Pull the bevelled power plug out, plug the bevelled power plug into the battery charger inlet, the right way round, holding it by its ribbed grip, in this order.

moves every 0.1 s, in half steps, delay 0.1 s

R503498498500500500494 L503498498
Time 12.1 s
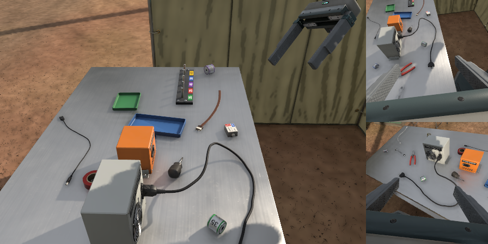C534 R563572414438562453464531588128e683563443 L518568272506564576600496496128e552580169

R489504498504502499500
R464512498512504499494
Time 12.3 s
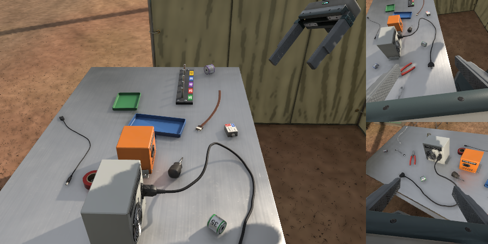C534 R563572414438562453464531588122e683563443 L518568272506564576600496496128e552580169

R433526495520508498500
R404538492529512497494e417452541
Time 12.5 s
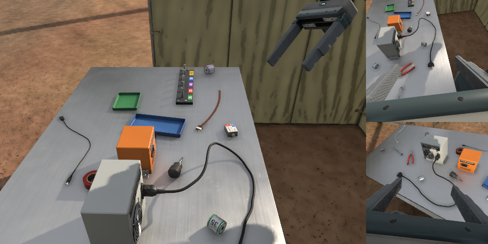C534 R559573414437564456465528590116e682561444 L518568272506565576600496496128e552580169

R386546484537514496500e390450548
R382548478539516497494
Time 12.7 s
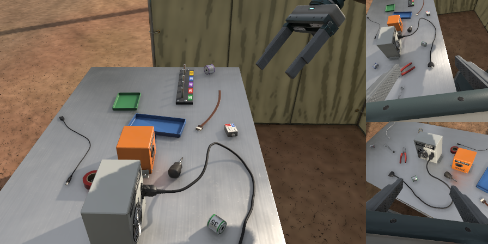C534 R551577413437569464469520593110e676557447 L518568272506565576600496496128e552580169

R383548469540516499500
R388548461540516499495
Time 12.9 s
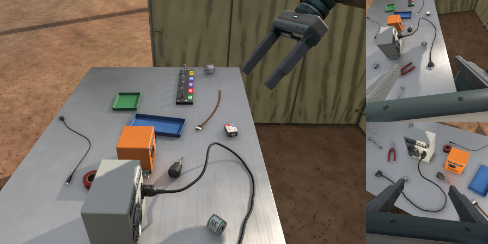C534 R540582412437573475473510596104e665553451 L518568272506565576600496496128e552580169

R390550455540516499500
R394550447539516497494
